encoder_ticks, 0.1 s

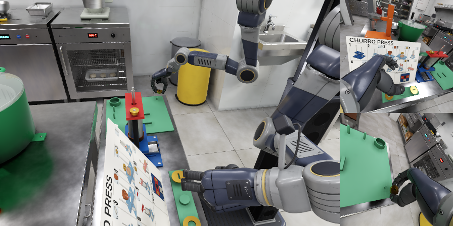R joints -36 -11 65 94 8 -53 3, 385 -425 53, 0 0 -100, 85 -52 0, 22, tips 15 24 124, 24 61 125, 6 60 125, -10 41 58, -21 40 52. L joints -1 15 61 106 49 -114 -15, 387 286 251, 7 -74 -67, -100 -9 0, 59, tips 15 -9 124, 23 -84 125, 6 -84 125, -10 -41 66, -21 -39 60. Torso joints 675. Base. Camera 532 580 643, -17 -79 -59, -98 18 4
1637,1919,2793,3122,2140,1449,2085,22,15,24,124,24,61,125,6,60,125,-10,41,58,-21,40,52,2042,2222,2743,3256,2606,752,1874,59,15,-9,124,23,-84,125,6,-84,125,-10,-41,66,-21,-39,60,675,0,0,2048

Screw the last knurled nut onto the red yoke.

1636,1920,2793,3128,2140,1442,2083,7,16,42,119,23,53,123,6,53,122,-10,42,57,-21,40,52,2042,2222,2743,3256,2606,752,1874,59,15,-8,124,23,-84,125,6,-84,125,-10,-41,65,-21,-39,60,675,0,0,2048
